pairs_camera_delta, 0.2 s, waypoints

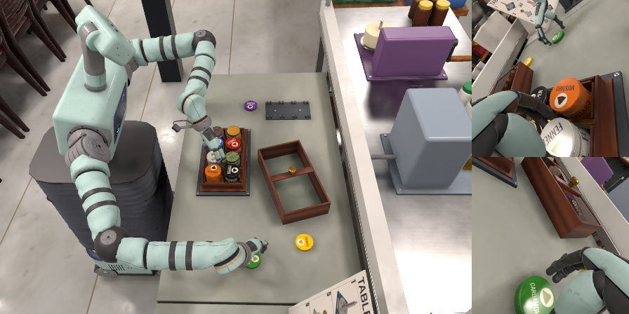R 47 297 1121, 5 64 77, 73 -55 41, 63, tips 13 2 105, 19 78 106, 5 77 105. L -76 -1 1318, 7 62 78, -68 -54 49, 50, tips 14 -7 105, 21 -69 105, 6 -70 105. Base. Camera 1873, -5 -64 -77

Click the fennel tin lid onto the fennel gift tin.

R: position x=+0 y=+3 z=+5 rotation rx=-0.1 ry=+0.0 rz=+0.0 grip=-8 thumb thumb_x=+0 thumb_y=+3 thumb_z=+0 index index_x=+1 index_y=-4 index_z=+0 middle middle_x=+0 middle_y=-5 middle_z=+0 | L: position x=+0 y=-1 z=+0 grip=+3 thumb thumb_x=+0 thumb_y=+0 thumb_z=+0 index index_x=+0 index_y=-3 index_z=+0 middle middle_x=+0 middle_y=-3 middle_z=+0 | base forward=+0 left=+0 turn_left=+0.0
